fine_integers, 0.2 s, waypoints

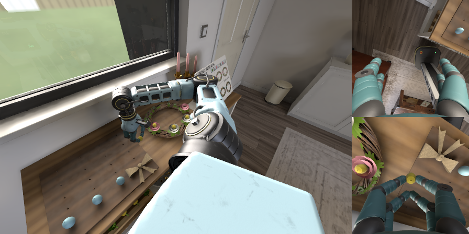R 387 -314 109, 0 0 -100, -7 100 0, 15, tips 18 -14 131, 19 17 131, -19 4 131, -19 -7 131. L 345 306 282, 0 0 -100, 0 -100 0, 112, tips 19 66 131, 19 -66 131, -19 -66 131, -19 66 131. Base. Head -67 45. Camera 84 -75 582, 27 -65 -71, -92 -39 0
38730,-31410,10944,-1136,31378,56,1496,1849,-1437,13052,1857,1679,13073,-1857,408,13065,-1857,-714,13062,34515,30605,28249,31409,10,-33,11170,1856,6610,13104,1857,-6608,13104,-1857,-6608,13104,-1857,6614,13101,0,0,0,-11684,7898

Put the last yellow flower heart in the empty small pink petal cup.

37215,-38261,11936,-1131,31408,2,22,1849,-636,12782,1857,400,12613,-1857,-880,12419,-1857,412,12519,34521,30608,28251,31423,16,-11,11170,1857,6610,13104,1857,-6608,13104,-1857,-6608,13104,-1857,6614,13101,-2,-3,1,-11683,7897
